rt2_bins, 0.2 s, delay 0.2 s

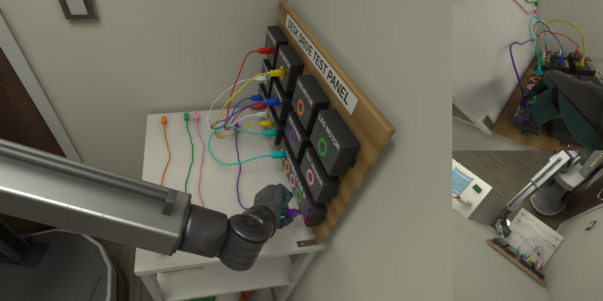R 870 159 87, 72 24 -65, -30 95 2, 0, tips 15 35 121, 16 62 122, 7 33 70, -8 29 64, -17 31 57. Base. Camera 758 -191 644, -7 69 -72, 99 13 2

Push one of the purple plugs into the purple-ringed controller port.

0 133 129 129 126 131 131 255 128 128 128 128 128 128 128 128 128 128 128 128 128 128 128 128 128 128
